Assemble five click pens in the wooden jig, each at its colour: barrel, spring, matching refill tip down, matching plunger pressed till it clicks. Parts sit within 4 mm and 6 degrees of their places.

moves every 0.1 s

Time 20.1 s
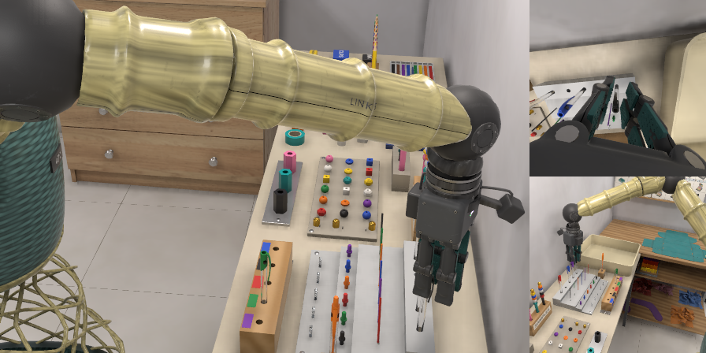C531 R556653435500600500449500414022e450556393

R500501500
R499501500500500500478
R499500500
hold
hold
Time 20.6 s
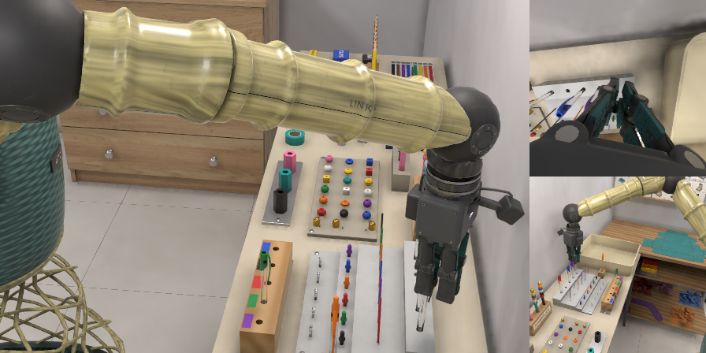C531 R556653435500600500449500414009e450556393

R500497501
R500483500
R500467500
R499454501e490487503
R498450502e489487503
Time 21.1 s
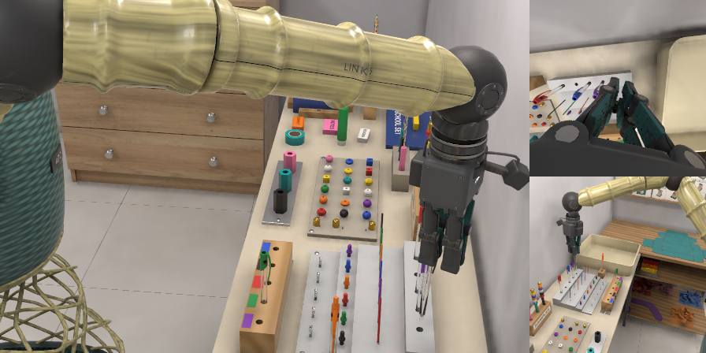C531 R556638435501600500449500414009e447552394

R493452505500498501500e487486502
R486458510500495501500e485485501
R474470518500493500500e480486498
R463483525499492500500e476487494
R458494528500492500500e476490492
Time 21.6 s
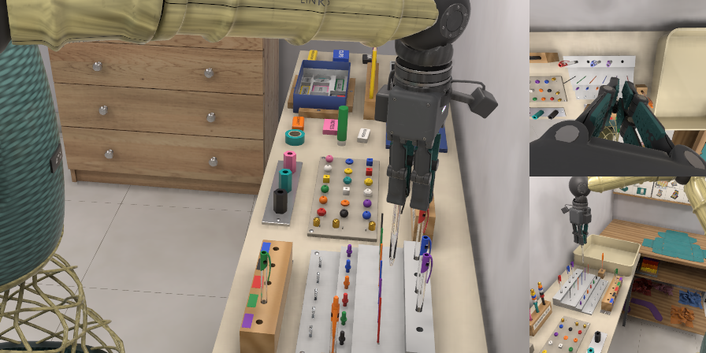C531 R545622442501600500457500410009e437544393

R457499529500492501500e478492492
R457503530500492501500e481494493
R458504530500491501500e482494494
R458507529501491500500e484496494
R458510529501492501500e486497494
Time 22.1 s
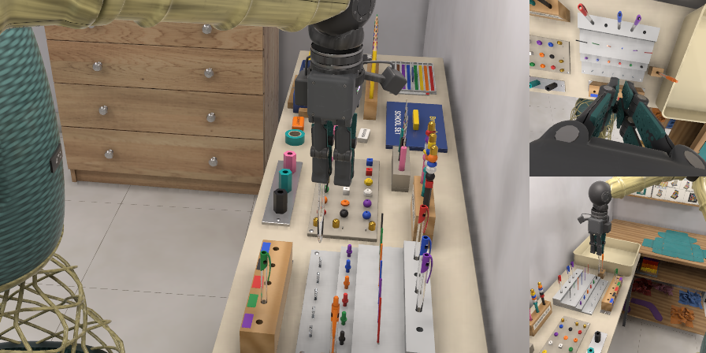C531 R522623457501600500472500404009e426540389

R460516527501492501500e491499496
R464523525500492501500e496501497
R475530518500493500500e502504497
R486532510501495500500e507507497
R494528504501497501500e509507498
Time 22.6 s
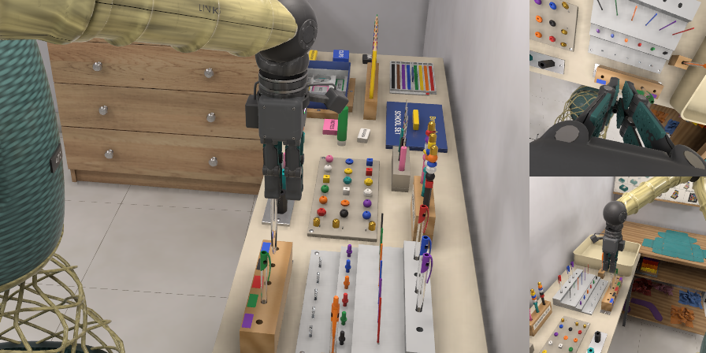C531 R506636468501600500485500401009e425541388

R498520501e508505499
R499510501
hold
hold
hold
R501501500
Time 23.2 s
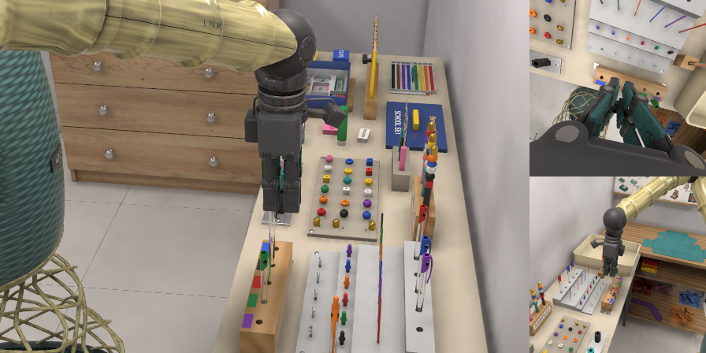C531 R506642468501600500486500401009e427542388

R501503500
R500505500
R500506500
R500508500
R500510500
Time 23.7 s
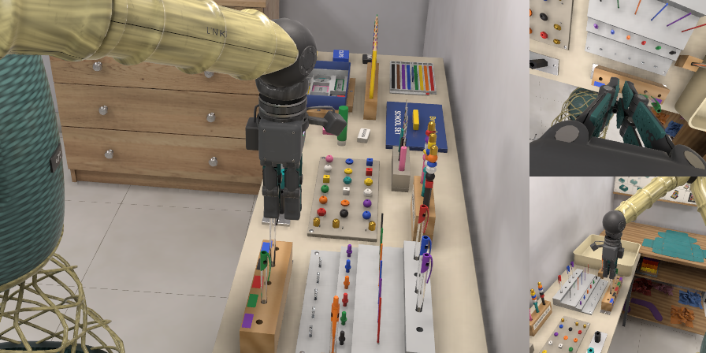C531 R506645468500600500486500401009e428542388

R500507500
hold
hold
hold
hold
R499504500500507500500
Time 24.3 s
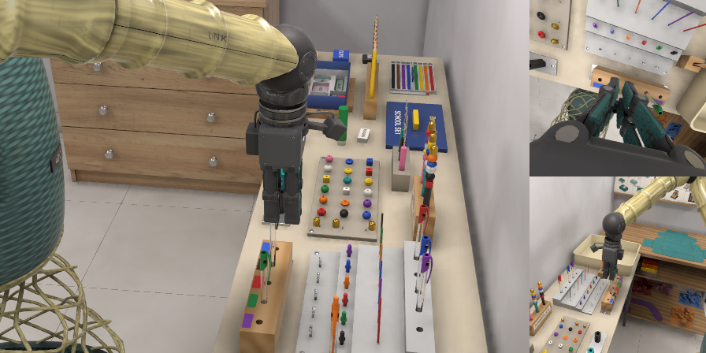C531 R506646468501600500486500401009e429543388

R499509499500514500500e500497503
R499512498500517500500e501497504
R499512497500518500500e501496506
R499510498500518500500e501494507
R499508499500516500500e501493507
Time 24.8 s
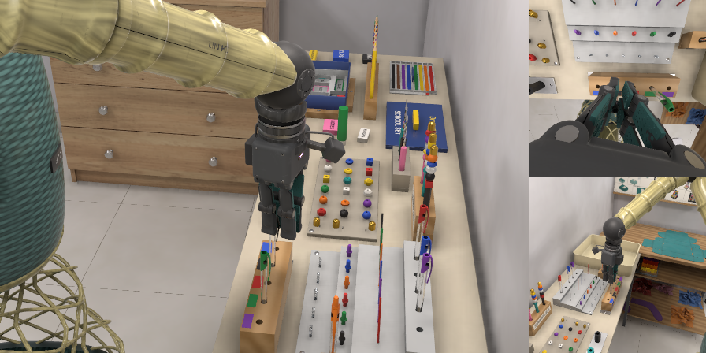C531 R506652467501600501457501410009e429541391

R499505499499510500500e500495505
R500502499500503500513e500499502
R500501500500500500500
hold
hold
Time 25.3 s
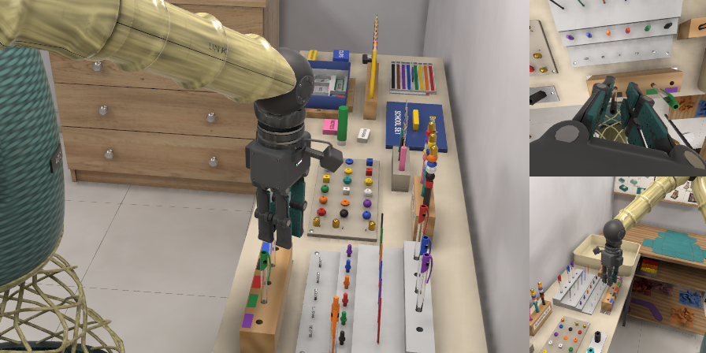C531 R505654467501600500449500414022e429539392

hold
hold
hold
hold
hold
